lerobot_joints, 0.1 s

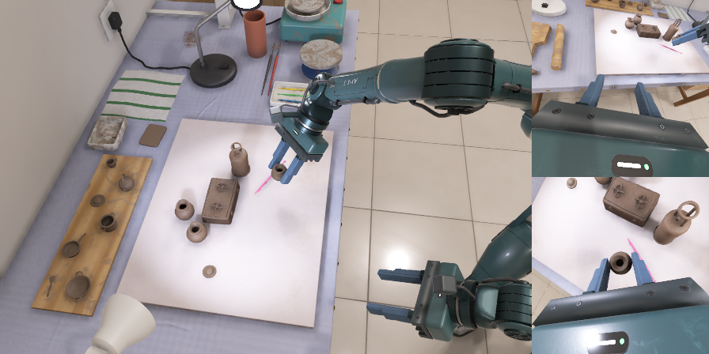R joints 121 8 125 104 104 56 65, 447 -531 79, 57 -4 -82, -6 -100 0, 38. L joints 127 -15 -142 96 -25 -21 -8, 484 -192 127, 43 -75 -50, -87 -50 -1, 55. Torso joints 267. Camera 777 -41 854, -31 -51 -80, -82 57 -6
{"right_j1.pos": 121.0, "right_j2.pos": 8.1, "right_j3.pos": 124.6, "right_j4.pos": 103.8, "right_j5.pos": 104.2, "right_j6.pos": 56.2, "right_j7.pos": 65.4, "right_grip.pos": 35, "left_j1.pos": 126.8, "left_j2.pos": -14.9, "left_j3.pos": -142.4, "left_j4.pos": 95.8, "left_j5.pos": -25.3, "left_j6.pos": -21.5, "left_j7.pos": -8.3, "left_grip.pos": 50, "t1.pos": 266.5}

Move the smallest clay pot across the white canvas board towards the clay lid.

{"right_j1.pos": 121.5, "right_j2.pos": 1.5, "right_j3.pos": 128.3, "right_j4.pos": 106.7, "right_j5.pos": 106.2, "right_j6.pos": 55.0, "right_j7.pos": 65.1, "right_grip.pos": 34, "left_j1.pos": 126.8, "left_j2.pos": -14.8, "left_j3.pos": -142.4, "left_j4.pos": 95.9, "left_j5.pos": -25.4, "left_j6.pos": -21.5, "left_j7.pos": -8.3, "left_grip.pos": 50, "t1.pos": 266.6}
